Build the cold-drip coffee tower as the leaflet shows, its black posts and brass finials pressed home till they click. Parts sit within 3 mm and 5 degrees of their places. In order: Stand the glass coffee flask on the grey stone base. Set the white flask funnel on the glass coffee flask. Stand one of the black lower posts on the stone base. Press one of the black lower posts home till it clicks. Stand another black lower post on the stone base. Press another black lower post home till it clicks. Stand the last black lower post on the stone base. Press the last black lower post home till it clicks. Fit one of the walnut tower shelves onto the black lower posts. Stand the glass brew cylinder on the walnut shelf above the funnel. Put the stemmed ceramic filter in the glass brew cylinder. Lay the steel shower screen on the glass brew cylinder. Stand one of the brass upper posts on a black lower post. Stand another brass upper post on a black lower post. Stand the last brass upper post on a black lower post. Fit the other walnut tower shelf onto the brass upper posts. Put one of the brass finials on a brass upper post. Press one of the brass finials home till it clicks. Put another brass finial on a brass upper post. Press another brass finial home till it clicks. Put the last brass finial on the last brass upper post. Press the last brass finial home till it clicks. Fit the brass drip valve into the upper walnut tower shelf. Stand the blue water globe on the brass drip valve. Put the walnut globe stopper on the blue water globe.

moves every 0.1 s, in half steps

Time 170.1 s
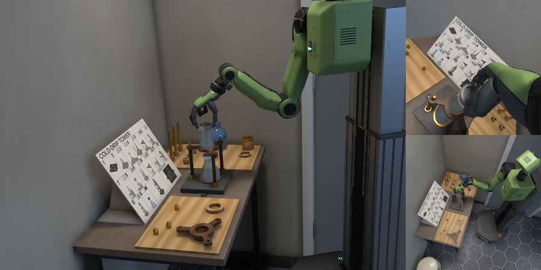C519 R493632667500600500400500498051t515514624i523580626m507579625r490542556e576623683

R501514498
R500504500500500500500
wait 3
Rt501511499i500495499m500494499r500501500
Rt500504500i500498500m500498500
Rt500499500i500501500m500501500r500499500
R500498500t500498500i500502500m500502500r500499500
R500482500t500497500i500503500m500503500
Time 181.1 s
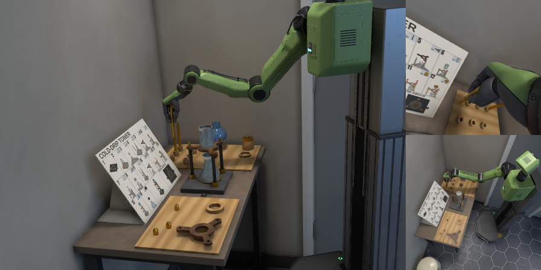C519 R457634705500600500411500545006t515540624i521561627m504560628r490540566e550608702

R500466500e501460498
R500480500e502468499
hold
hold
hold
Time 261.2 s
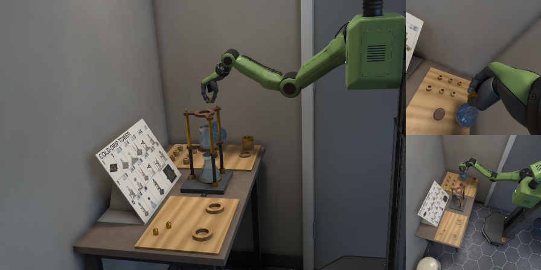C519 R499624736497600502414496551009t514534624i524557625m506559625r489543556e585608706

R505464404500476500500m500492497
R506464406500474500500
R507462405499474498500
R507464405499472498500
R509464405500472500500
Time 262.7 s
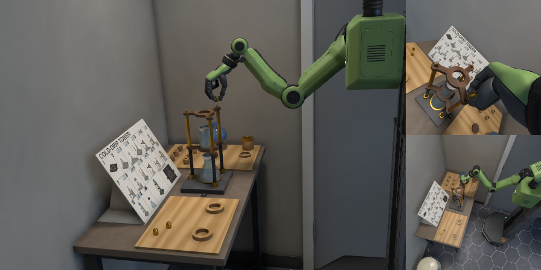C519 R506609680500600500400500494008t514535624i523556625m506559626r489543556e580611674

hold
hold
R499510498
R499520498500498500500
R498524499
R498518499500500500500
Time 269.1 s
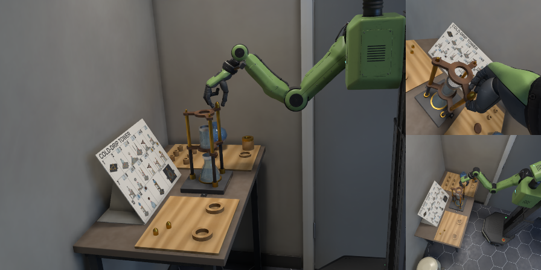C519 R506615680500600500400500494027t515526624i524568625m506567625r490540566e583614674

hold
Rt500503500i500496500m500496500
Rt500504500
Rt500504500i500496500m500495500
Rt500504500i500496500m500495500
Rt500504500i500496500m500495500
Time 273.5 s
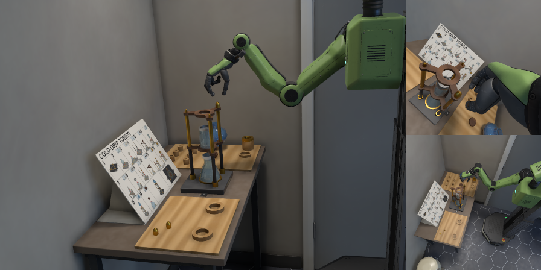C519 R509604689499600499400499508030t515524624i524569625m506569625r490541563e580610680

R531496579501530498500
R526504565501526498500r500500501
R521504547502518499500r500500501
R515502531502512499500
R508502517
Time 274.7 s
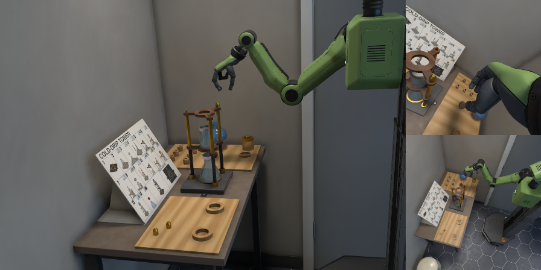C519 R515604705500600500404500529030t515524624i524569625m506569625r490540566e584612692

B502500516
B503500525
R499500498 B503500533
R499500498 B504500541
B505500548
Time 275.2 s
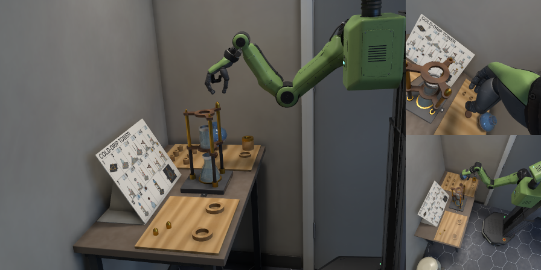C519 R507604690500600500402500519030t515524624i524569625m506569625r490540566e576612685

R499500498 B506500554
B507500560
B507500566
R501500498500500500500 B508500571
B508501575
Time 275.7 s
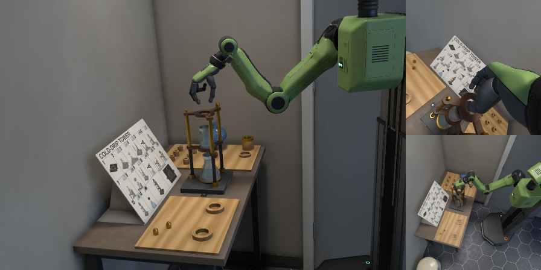C519 R493604655500600499400500495030t515524624i524569625m506569625r490540566e561612665

R501500498 B508501577
B509501580
B509501581
B509501581
B509501581
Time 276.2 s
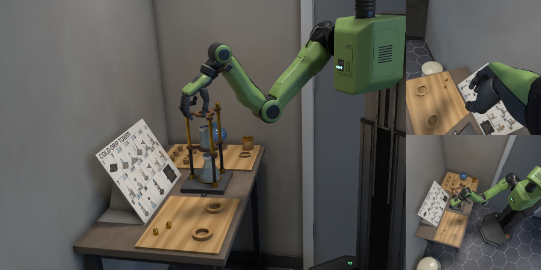C519 R488604605500600499406500465030t515524624i524569625m506569625r490540566e550612636

B509501580
B508501578
B508501575
B508501571
B508501566
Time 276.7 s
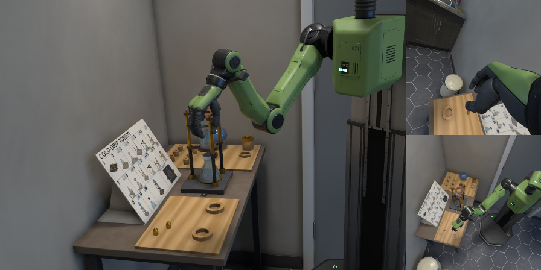C519 R497604559500600500420500439030t515524624i524569625m506569625r490540566e548612606

B507500560
B506500554
B505500548
B504500541
R500500500 B503500534
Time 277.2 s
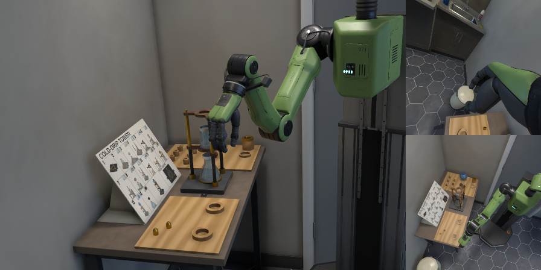C519 R511604529501600500434500425030t515524624i524569625m506569625r490540566e551612586

R499500502 B503500526
B502500518
R499500502 B501500509
hold
R499498502
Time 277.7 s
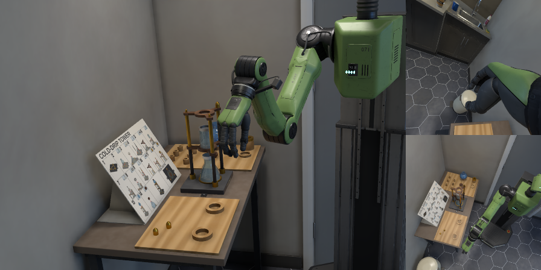C519 R516604521500600500439500421030t515524624i524569625m506569625r490540566e553612581

hold
hold
hold
R489512510500506500500
R478528519500512500500
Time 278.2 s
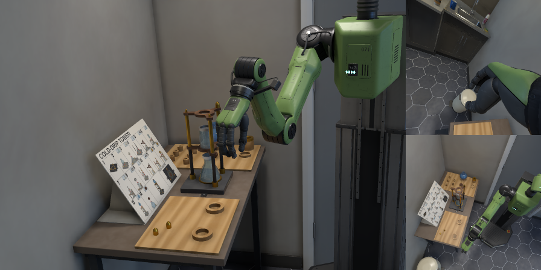C519 R515606523500600500436500423030t515524624i524569625m506569625r490540566e553613582

R465542530500518500500
R455552538500522500500
R449560544500526500500
R444564547500528500500
R443566551500530500500
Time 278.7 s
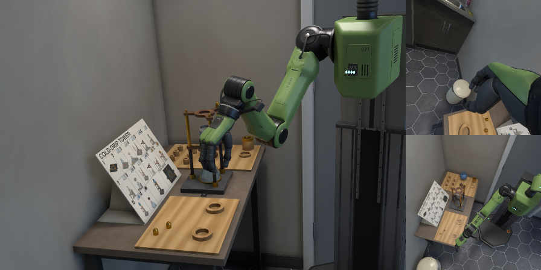C519 R501622534500600500420500440030t515524624i524569625m506569625r490540566e548620596

R442568553499530502500
R442568553501528502500
R442566553502526501500
R442566553500528500500
R444566553499526502500
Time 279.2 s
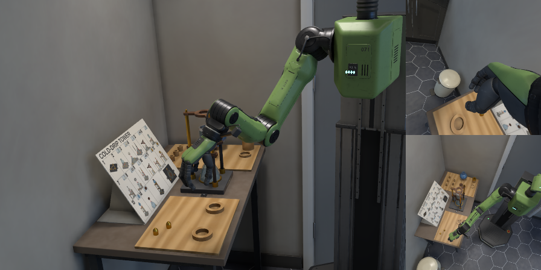C519 R486641548500600500407500464030t515524624i524569625m506569625r490540566e544624612

R446564556499524502500
R445564558499524502500
R443564557500524500500
R445564558500522500500
R447564560499522502500
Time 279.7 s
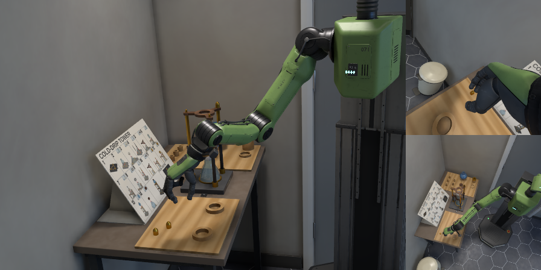C519 R471659564500600501401500486030t515524624i524569625m506569625r490540566e541624624

R449562561500520500500
R450560557500518500500
R452558556500518500500
R462550548500514500500
R471540538499510502500
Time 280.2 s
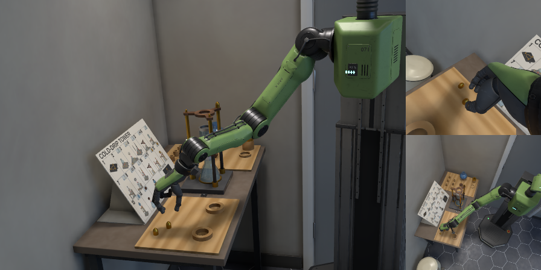C519 R459675578500600501400500502030t515524624i524569625m506569625r490540566e537622628

R480528528498508501500
R487518519498506499500
R493508511
hold
R499500502500500500500
R500498500
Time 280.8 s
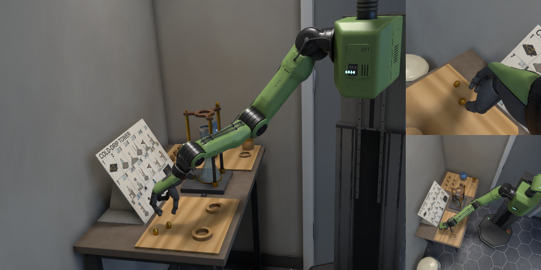C519 R456678581500600500400500505030t515524624i524569625m506569625r490540566e536621629

hold
hold
hold
R501498498
hold
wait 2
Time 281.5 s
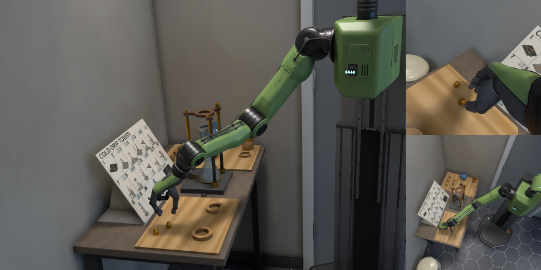C519 R456678581500600500400500505030t515524624i524569625m506569625r490540566e536621629

R502518499500496500500
R503536497500490500500
R503546497500488500500
R502544499500490500500
R502536501500492500500
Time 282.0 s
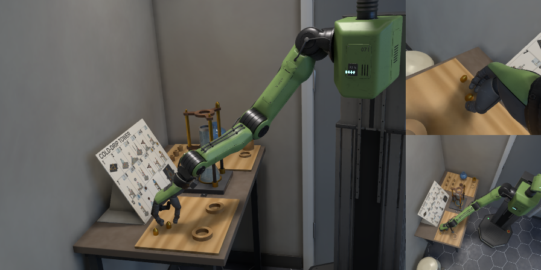C519 R456688580500600500400500497030t515524624i524569625m506569625r490540566e538622626

R500526500
R500512500500498500500
hold
hold
Rt500504500i500496500m500496500
R500500500t500505500i500495500m500495500
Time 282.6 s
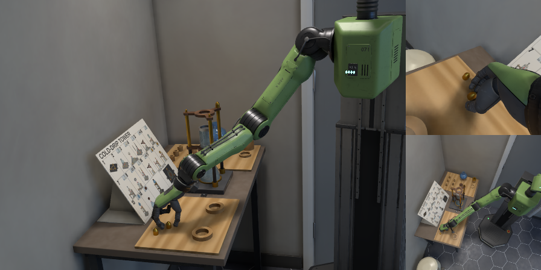C519 R456690580500600500400500495028t515525624i524569625m506568625r490540566e538622625

Rt500505500i500495500m500495500
Rt500504500i500495500m500495500
Rt500504500i500495500m500495500
Rt500504500i500495500m500495500
Rt500504500i500495500m500495500
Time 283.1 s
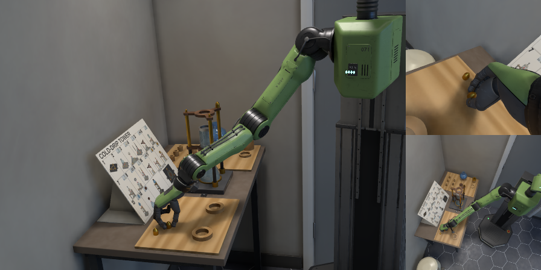C519 R456691580500600500400500495013t515532624i524560625m506560625r490540566e538622625

Rt500499500i500495500m500497500
Rt500502499i500499499m500499499
Rt500509497i499498498m500497498r500500499
Rt501516495i499496498m500495497r500500497
Rt501516495i499494498m500493497
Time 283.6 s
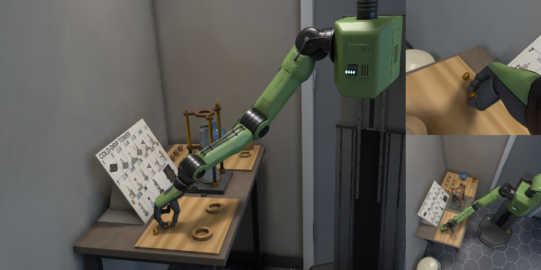C519 R456691580500600500400500495010t516534624i524558625m506559625r490540565e538622625

R500496500t501513496i499493498r500500497
R500480500500504500500r500500497
R500462500500508500500r500500497
R498442493500508500500r500500497
R498428485502506501500
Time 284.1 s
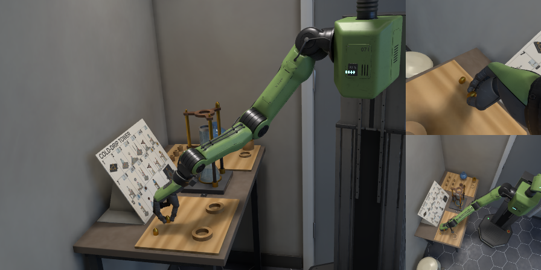C519 R456683580500600500400500500009t516535624i524558625m507559625r490540560e537622627

R498414477502504501500r500501497
R501406471502504501500
R503402466
R503404464t501515495i498492497m499492496r500501499
R503404464500498500500
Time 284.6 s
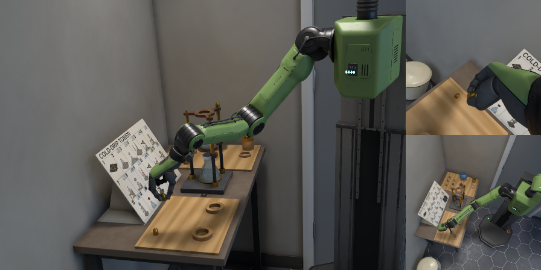C519 R456657572499600501400499503009t516535624i524558625m506559625r490542557e533618624

R503404464r500501499
R503410466499496498500t500510497i499495498m500495498r500501499
R502418468
R503432472498496499500
R504448478500496500500
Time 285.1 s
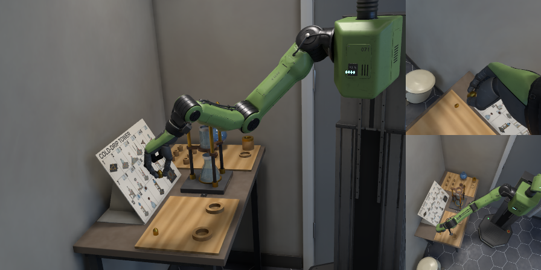C519 R457634563500600500400500500009t516534624i524558625m506558625r490543556e529611616

R504462486500496500500
R502476492
R501488496
hold
R501500498
hold
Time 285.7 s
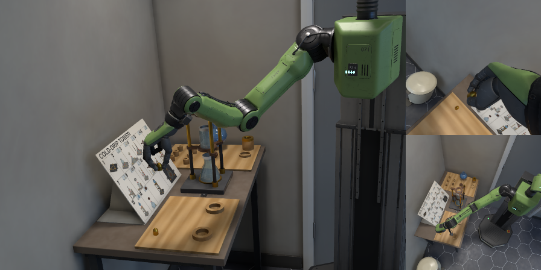C519 R458628561500600500400500498009t516534624i524558625m506558625r490543556e527609613

hold
hold
B500500498
B500500491
B500500481
R499500502500500500500 B500500471
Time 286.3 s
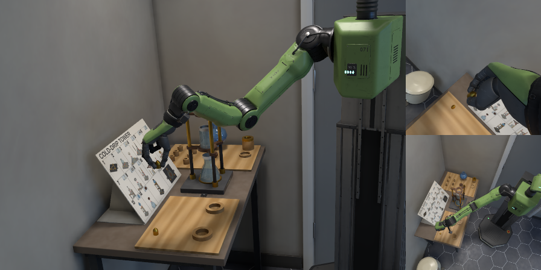C519 R455628568500600500400500501009t516534624i524558625m506558625r490543556e527609616

R499500504 B500500461
B500500452
B500500444
B500500438
B500500432
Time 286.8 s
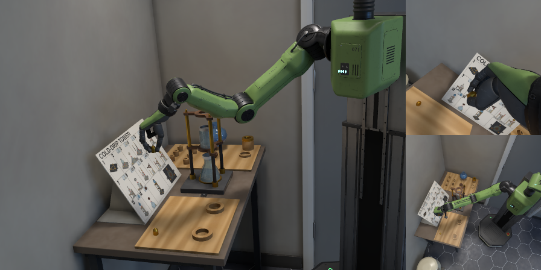C519 R448628606500600500402500522009t516534624i524558625m506558625r490543556e528609637

R499498502 B500500428
B500500424
R501500502500500500500 B500500422
R502500501 B500500420
B500500421
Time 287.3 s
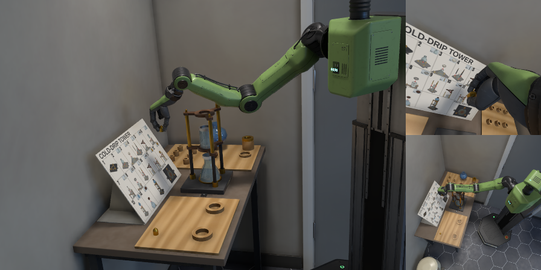C519 R451628662500600500413500550009t516534624i524558625m506558625r490543556e537609668

B500500422
B500500425
B500500429
B500500435
B500500441
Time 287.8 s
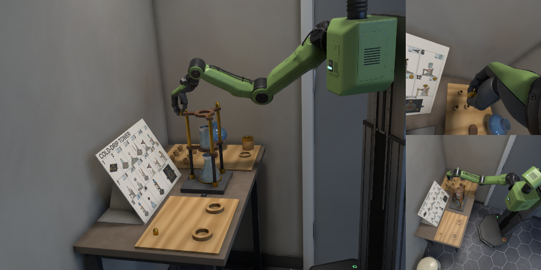C519 R469628711500600500430500571009t516534624i524558625m506558625r490543556e553609694

B500500448
R501498498 B500500457
B500500466
B500500475
R501500498 B500500485
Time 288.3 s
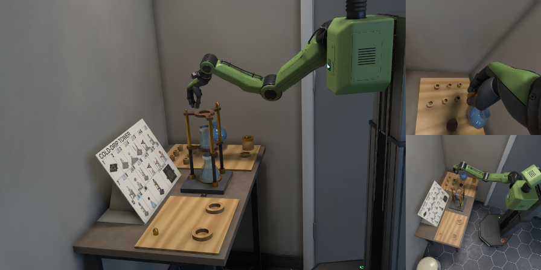C519 R482628733500600500440500580009t516534624i524558625m506558625r490543556e565609706

R499500498
R499500498
hold
hold
hold
R501498498
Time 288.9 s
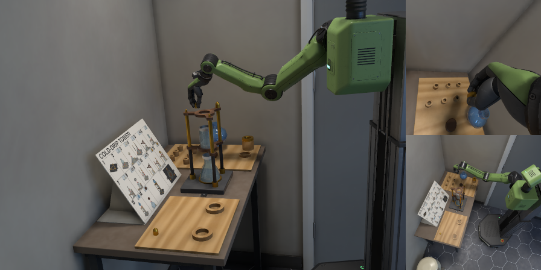C519 R483628733500600500440500580009t516534624i524558625m506558625r490543556e566609706

R499494487502494501500
R497486472504486501500
R493478455506480502500
R490472437503474503500
R486466422502470501500
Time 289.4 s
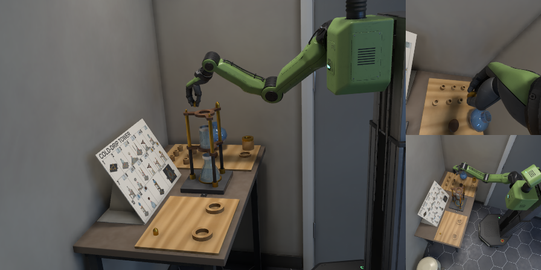C519 R481624724498600503429497571009t516534624i524558625m506558625r490543556e565611703

R484462411502468501500
R484460405500466500500
R484460405500466500500
R482460404500466500500
R484464405498466499500
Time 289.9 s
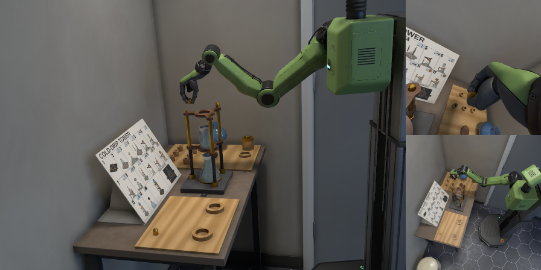C519 R477613699497600503411496545009t516534624i524558625m506558625r490543556e558611689

R486468405498468499500
R490472406498468499500
R493482417498472499500
R496492431496478499500
R499502450497486497500
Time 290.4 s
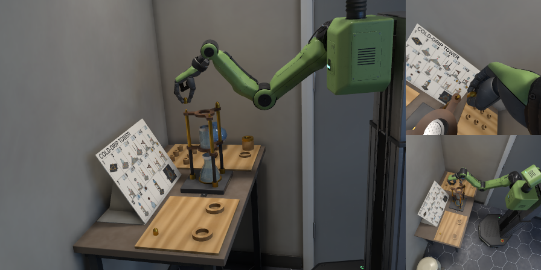C519 R475607676497600501402497519009t516534624i524558625m506558625r490543556e553610675

R501508467497492495500t499510497i499495499
R501508482497496495500
hold
R501500498
hold
hold
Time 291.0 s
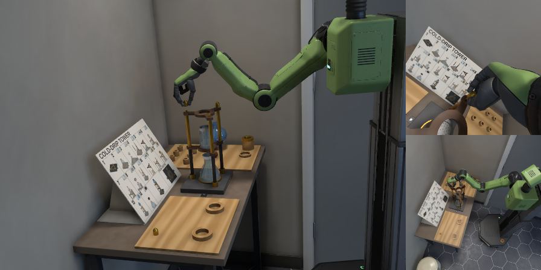C519 R475609671500600500401500515009t515534624i524558625m506559625r490543556e552610672

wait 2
R502500501t500512496m500494497
Ri499494498
Rm500493497
Ri498494498
Rt501513496
R500502500
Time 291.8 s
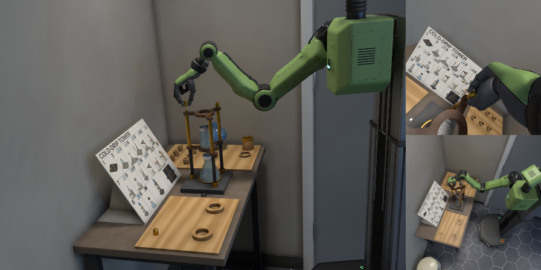C519 R475609671500600500401500515009t515534624i524558625m507559625r490543556e552610672

R499510502
R499520502
R499522502t500510497i499495498m499494498
R498518501
R500510500
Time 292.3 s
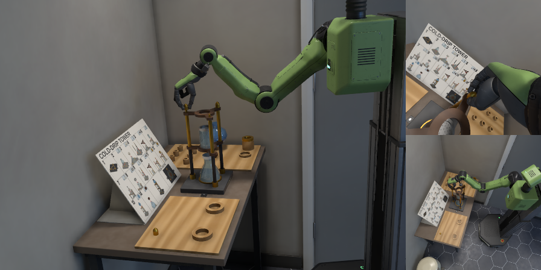C519 R475613672500600500401500515009t515534624i523558625m506559625r490543556e554612672

Rt501510497
hold
hold
R500504500
R500510500
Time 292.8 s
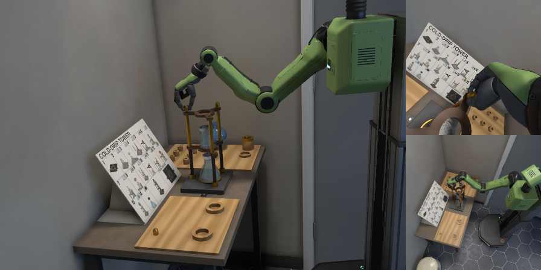C519 R475614671500600500401500515009t515534624i523558625m506558625r490543556e554612672

hold
hold
hold
Rt500508498i499496499m500496498
Rt500503499i500499499m500499499
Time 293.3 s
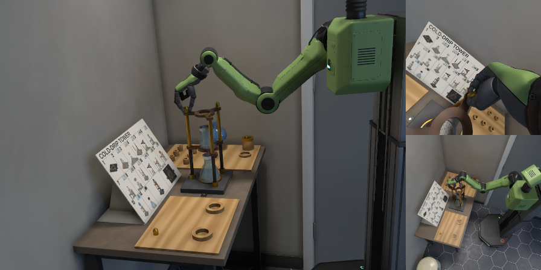C519 R475615671500600500401500515009t515534624i523558625m506558625r490543556e555613672

Rt500499500i500501500m500501500
Rt500498500i500502500m500502500
Rt500497500i500503500m500503500
Rt500496500i500504500m500504500
Rt500495500i500507500m500507500r500498504
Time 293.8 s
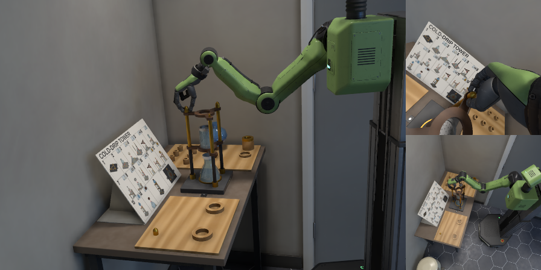C519 R475615671500600500401500515017t515530624i524562625m506562625r490543556e555613672

Rr500499505
R500500500r500499505
Rm501501500r500499506
Rr500499505
hold
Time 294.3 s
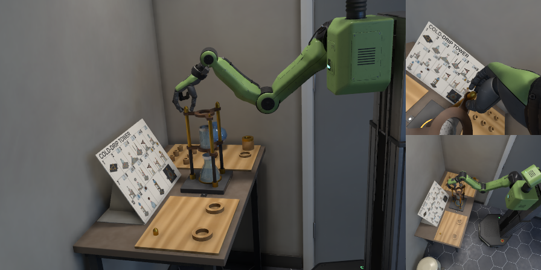C519 R475615671500600500401500515026t515527624i524567625m506568625r490540564e555613672

R500498500
R500484500r500500501
R502470501
R512466503500502500500
R523470506
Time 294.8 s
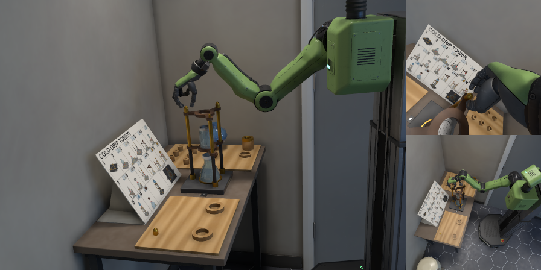C519 R476610672500600500401500516026t515527624i524567625m507568625r490541566e553611673

R523472506500502500500
R519476505500502500500
R510486503500502500500
hold
R500500500
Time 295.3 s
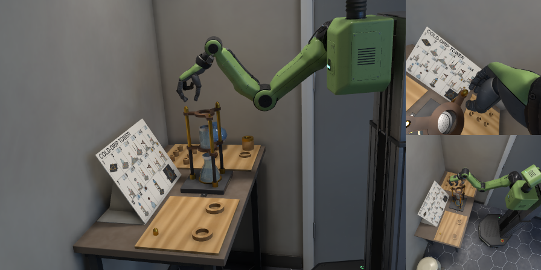C519 R480605673500600500402500518026t515527624i524567625m507568625r490541566e553610674

hold
R500502500
R500512500
R502524501
R499528502
R496526501
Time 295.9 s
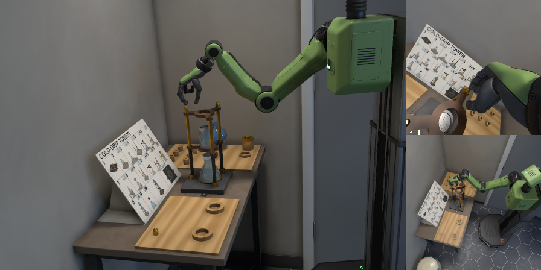C519 R480609673500600500402500518026t515527624i523567625m507568625r490541566e555613674

R494524500
R494530500
R495530503i501504502
hold
Ri501508503
Ri501509503
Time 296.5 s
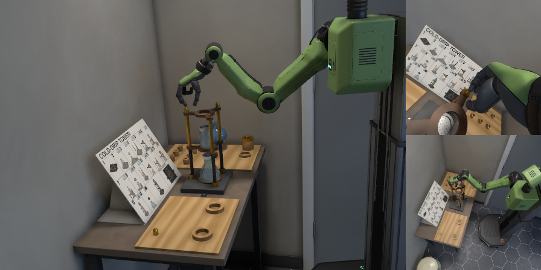C519 R479610673497600500402497518023t515527624i523562623m507568625r490541566e555613674

R499524502i501510503
R499510504i502511504
R497496503i502511503
R492492500i501508502
R486492496499498498500
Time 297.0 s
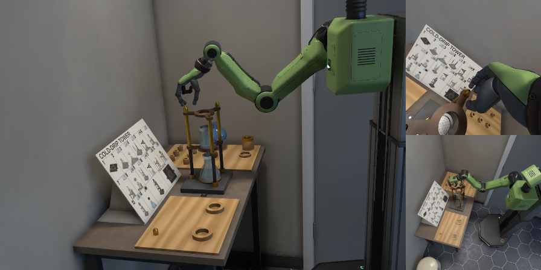C519 R478609673499600500402500518029t515527624i525573627m507568625r490541566e554612674

R485498494501496498500i499496499
R486508492i499494498
R491520495i499494498
R496528499
R500526500i500499500
